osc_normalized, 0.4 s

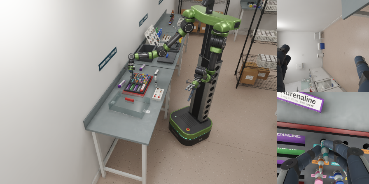R 686 -370 80, 0 0 -100, -54 -84 0, 4, tips 0 -10 145, 12 10 146, -12 11 147. L 529 430 318, 86 40 -33, -31 -11 -94, 126, tips 0 75 145, 12 -74 147, -12 -74 147. Base. Camera 1481 1421 1364, -35 -71 -61, -89 45 -2

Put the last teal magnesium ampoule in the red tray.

[0.002, 0.005, -0.004, -0.017, 0.013, 0.000, 1.00, 0.000, 0.000, 0.000, 0.000, 0.000, 0.000, 0.000, 0.000, 0.000, 0.000, 0.000, 0.000, 0.000, 0.000, 0.000, -1.00, 0.000, 0.000, 0.000, 0.000, 0.000, 0.000, 0.000, 0.000, 0.000, 0.000, 0.000, 0.000]
